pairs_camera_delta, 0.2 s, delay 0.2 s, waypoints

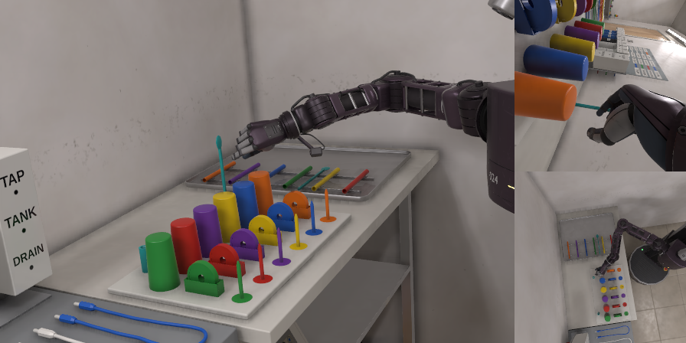R -36 -35 1536, -68 44 58, -61 8 -78, 13, tips 13 21 104, 13 58 105, 6 36 61, -8 34 53, -18 32 49. Base. Camera 555, -9 -95 -29

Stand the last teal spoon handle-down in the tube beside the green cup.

position x=+11 y=-12 z=+19 rotation rx=-6.6 ry=+5.7 rz=-2.3 grip=-1 thumb thumb_x=+0 thumb_y=+0 thumb_z=+0 index index_x=+0 index_y=+0 index_z=+0 middle middle_x=+0 middle_y=+0 middle_z=+0 ring ring_x=+0 ring_y=+0 ring_z=+2 little little_x=+0 little_y=+0 little_z=+1 | base forward=+0 left=+0 turn_left=+0.0
